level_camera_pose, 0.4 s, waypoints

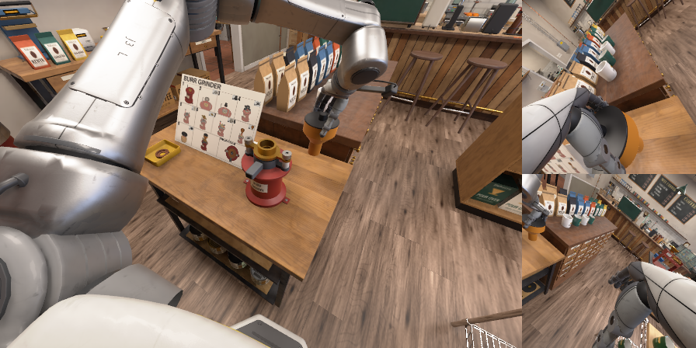R 498 102 76, 0 100 0, 42 0 91, 104, tips 9 -10 133, 25 112 135, 7 113 135, -11 113 131. L 197 311 529, -17 98 3, -15 0 -99, 97, tips 9 6 134, 27 -107 136, 6 -107 136, -12 -105 132. Base. Head 25 45. Camera 546, 0 71 70, 100 0 0
R625526269500600500542500591104t500500500i500500500m500500500r500500500 L549578382483598503485500401097t500500500i500500500m500500500r500500500 B500500500 E500500

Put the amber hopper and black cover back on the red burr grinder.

R624526269500600500542500591104 L541552378482598502485500401082t501453500i497522503m501519499r501507500
